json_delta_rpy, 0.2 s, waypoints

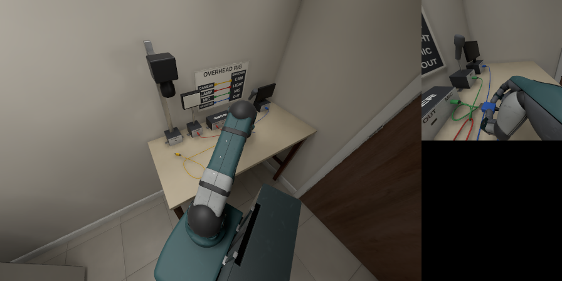R 182 -703 937, 59 -46 -67, -61 -79 0, 7, tips 18 31 107, 18 62 109, 6 46 63. Base. Head -59 47. Camera -19 104 1629, 36 -59 -73, -86 -52 0

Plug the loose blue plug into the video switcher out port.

{"arm": {"position": {"x": 46.9, "y": -8.6, "z": -12.3}, "rotation": {"roll": 0.4, "pitch": 0.2, "yaw": 4.0}, "grip": 0.00, "thumb": {"thumb_x": 1.0, "thumb_y": 11.0, "thumb_z": -5.0}, "index": {"index_x": 2.0, "index_y": -11.0, "index_z": -6.0}, "middle": {"middle_x": 0.0, "middle_y": 0.0, "middle_z": 0.1}}}
